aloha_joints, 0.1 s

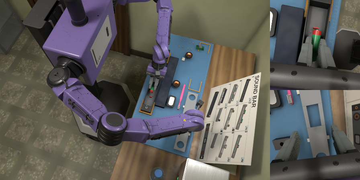R joints 102 31 56 73 106 69 -80, 598 -157 94, 0 28 -96, 100 0 0, 68. L joints 72 42 85 119 61 60 -31, 381 -4 62, 0 -51 -86, -100 1 0, 16. Torso joints 702. Base. Camera 486 -544 1160, -16 40 -90, 95 31 -2
[1.251, 0.739, 1.478, 2.078, 1.057, 1.055, -0.535, 0.17, 1.783, 0.538, 0.972, 1.282, 1.852, 1.199, -1.402, 0.72, 0.702, 0.000, 0.000, 0.000]

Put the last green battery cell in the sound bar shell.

[1.231, 0.701, 1.464, 2.044, 1.032, 1.034, -0.517, 0.00, 1.783, 0.538, 0.973, 1.282, 1.852, 1.199, -1.402, 0.72, 0.702, 0.000, 0.000, 0.000]
